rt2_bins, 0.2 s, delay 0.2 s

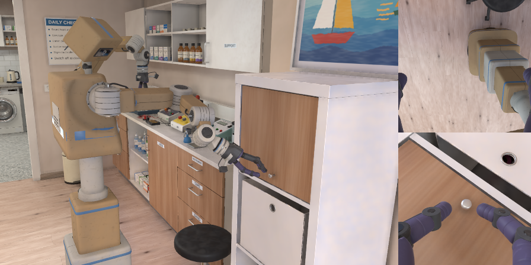R 467 -573 1148, 73 -41 -55, 0 80 -60, 27, tips 0 -23 146, 0 21 147. L 351 280 1297, 0 0 -100, 0 -100 0, 126, tips 0 75 146, 0 -74 147. Camera -287 -1518 1578, 46 85 -24, 88 -48 0

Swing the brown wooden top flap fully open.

0 141 125 124 128 128 128 201 128 128 128 128 128 128 128 128 128 128 128 128 0 128 128 128 128 128 128
